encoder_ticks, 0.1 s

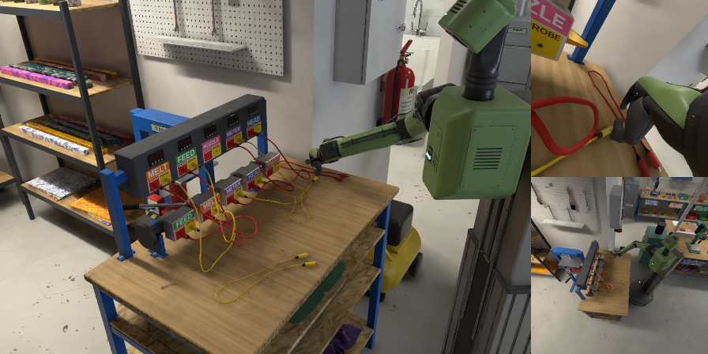R joints -17 58 96 -77 95, 362 -614 39, 3 -31 -95, 22 -93 31, 11, tips 17 29 106, 18 66 108, 6 44 74, -10 40 66. Torso joints 793. Base. Camera 494 965 855, 4 -88 -47, -100 -2 -3
1858,2708,3135,1167,3130,11,17,29,106,18,66,108,6,44,74,-10,40,66,793,0,0,2048

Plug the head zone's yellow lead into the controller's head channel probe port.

1891,2683,3125,1108,3225,11,17,29,106,17,65,108,6,44,74,-10,40,66,793,0,0,2048
